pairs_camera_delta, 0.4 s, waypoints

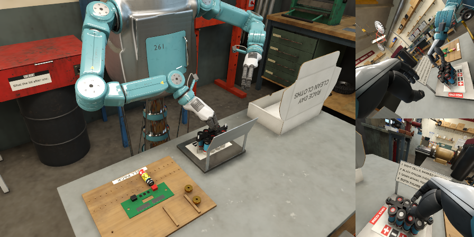R 129 28 993, 39 63 67, 55 43 -72, 7, tips 16 31 124, 16 61 125, 7 45 64. L 267 -127 1045, -10 97 20, 23 -17 96, 30, tips 15 -24 124, 24 -69 125, 6 -69 125. Base. Camera 1557, 0 -83 -55

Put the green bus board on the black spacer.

R: position x=-65 y=+22 z=-60 rotation rx=-13.3 ry=-7.2 rz=-17.0 grip=+38 thumb thumb_x=-1 thumb_y=-27 thumb_z=+0 index index_x=-1 index_y=+28 index_z=+0 middle middle_x=+0 middle_y=-1 middle_z=+9 | L: position x=-1 y=-1 z=+0 rotation rx=-0.4 ry=-0.5 rz=-0.2 grip=-1 thumb thumb_x=+0 thumb_y=+0 thumb_z=-1 index index_x=+0 index_y=+0 index_z=+0 middle middle_x=+0 middle_y=+1 middle_z=+0 | base forward=+0 left=-1 turn_left=+0.0
